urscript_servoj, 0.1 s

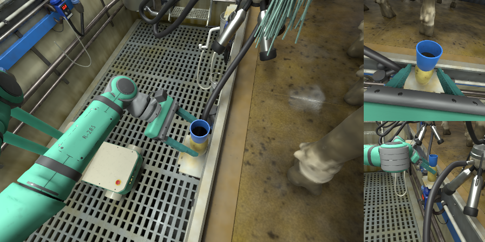R joints 46 98 -96 136 40 -85 -82, 647 92 1062, 78 -3 -63, -3 -100 1, 87. Camera 691 -105 1571, -20 43 -88, 95 29 -7
servoj([0.7990, 1.7160, -1.6718, 2.3665, 0.7033, -1.4767, -1.4296])
rq_move(82)

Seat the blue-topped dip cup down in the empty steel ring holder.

servoj([0.7968, 1.7105, -1.6796, 2.3491, 0.6933, -1.4629, -1.4377])
